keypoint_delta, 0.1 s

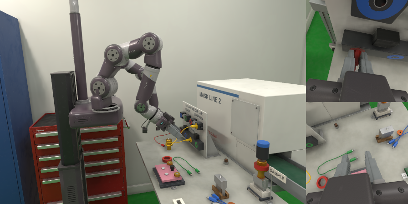R 106 355 989, 74 67 7, 8 1 -100, 33. L 165 511 1514, 71 69 16, 22 -1 -97, 14. Base. Camera 594, -1 19 98, 100 3 0

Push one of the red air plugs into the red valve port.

R500500500 L500500500502502481493502518 B500500500
